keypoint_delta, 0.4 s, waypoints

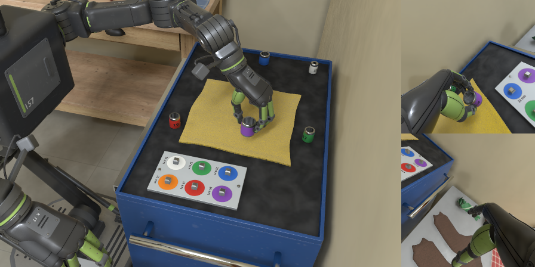R -214 609 326, 0 100 0, 96 0 -27, 96, tips 15 -12 123, 24 105 124, 6 106 125, -10 40 66, -21 39 60. L 115 612 670, -1 100 1, -88 -1 47, 25, tips 14 -26 124, 25 -67 126, 6 -65 124, -10 -42 56, -22 -41 51. Base. Camera 1674, 0 70 72, 100 0 0

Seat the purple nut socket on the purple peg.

R500500500t500500500i499500500m500500500r500500500l500500500 L458499409517500497487500503t504480494i497514496m500507497r500500500l500500500 B500500500
